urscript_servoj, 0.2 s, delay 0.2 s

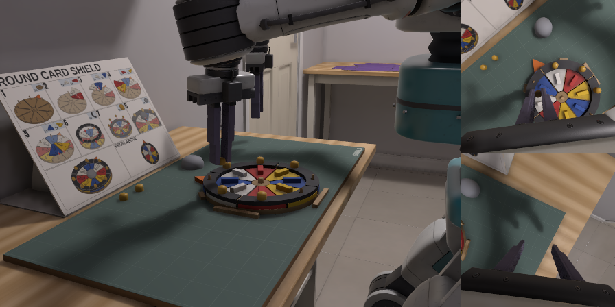R joints 94 43 -107 79 -84 78 19, 539 -291 104, -1 0 -100, 27 -96 0, 71. L joints 77 31 -85 101 -104 88 40, 458 106 91, 6 -2 -100, -48 -87 -1, 16. Torso joints 309. Base. Camera 66 874 359, 42 -86 -29, -90 -43 -2
servoj([1.6483, 0.7579, -1.8601, 1.3779, -1.4649, 1.3567, 0.3249]) # right
rq_move(113) # right
servoj([1.3384, 0.5474, -1.4811, 1.7634, -1.8179, 1.5350, 0.7006]) # left
rq_move(223) # left
set_torso([0.309])
set_base([0.000, 0.000, 0.0000])

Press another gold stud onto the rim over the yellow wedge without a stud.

servoj([1.6486, 0.7577, -1.8605, 1.3785, -1.4660, 1.3565, 0.3258]) # right
servoj([1.2838, 0.6282, -1.5058, 2.1356, -1.8653, 1.5810, 0.9875]) # left
rq_move(255) # left
set_base([0.000, 0.000, -0.0003])
